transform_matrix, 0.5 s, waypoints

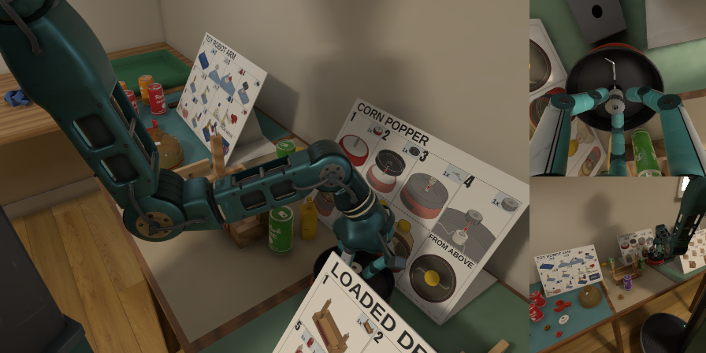R 297 -349 880, 0 0 -100, -31 95 0, 30, tips 0 -23 152, 19 11 152, -22 12 153. Base. Camera -192 -420 1455, 71 37 -60, 45 -89 -1
matrix: -0.952 -0.307 -0.001 0.297 -0.307 0.952 0.004 -0.349 0.000 0.004 -1.000 0.880; gripper: 0.030; thumb: 0.000 -0.023 0.152; index: 0.019 0.011 0.152; middle: -0.022 0.012 0.153
base: 0.000 0.000 0.000

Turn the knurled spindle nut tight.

matrix: -0.952 -0.307 -0.004 0.314 -0.307 0.952 0.002 -0.337 0.003 0.003 -1.000 0.880; gripper: 0.018; thumb: 0.000 -0.022 0.152; index: 0.018 0.011 0.151; middle: -0.019 0.011 0.152
base: 0.000 0.000 -0.001
